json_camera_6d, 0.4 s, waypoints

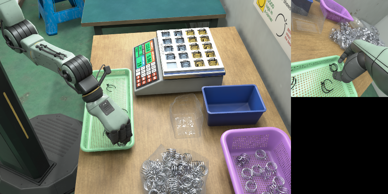R -88 128 969, 4 70 71, 73 47 -50, 20, tips 19 28 149, 20 83 150, 8 52 89, -13 48 80. Base. Camera 822, -4 -70 -71
{"arm": {"position": [-0.088, 0.128, 0.969], "rotation": [0.687, -0.536, 0.491, 0.726, 0.470, -0.502], "gripper": 0.020, "thumb": [0.019, 0.028, 0.149], "index": [0.020, 0.083, 0.150], "middle": [0.008, 0.052, 0.089], "ring": [-0.013, 0.048, 0.080]}, "base": [0.000, 0.000, 0.000]}

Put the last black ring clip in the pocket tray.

{"arm": {"position": [-0.083, 0.134, 0.980], "rotation": [0.684, -0.532, 0.499, 0.729, 0.467, -0.501], "gripper": 0.020, "thumb": [0.020, 0.028, 0.149], "index": [0.020, 0.083, 0.150], "middle": [0.008, 0.051, 0.088], "ring": [-0.014, 0.048, 0.079]}, "base": [0.000, 0.000, 0.000]}
